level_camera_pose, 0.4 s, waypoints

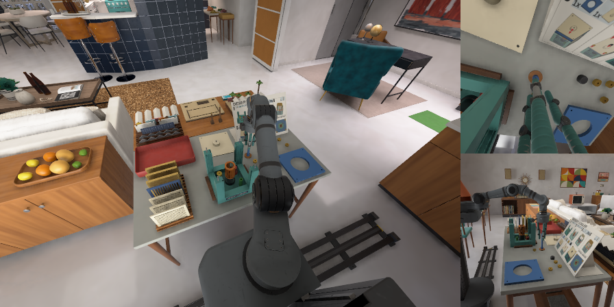R 122 747 754, -1 100 0, 15 0 99, 34. Base. Camera 853, 0 74 67, 100 0 0
R530687438499600500515500599034 B500500500

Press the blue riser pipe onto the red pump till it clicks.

R530687438499600500515500599000
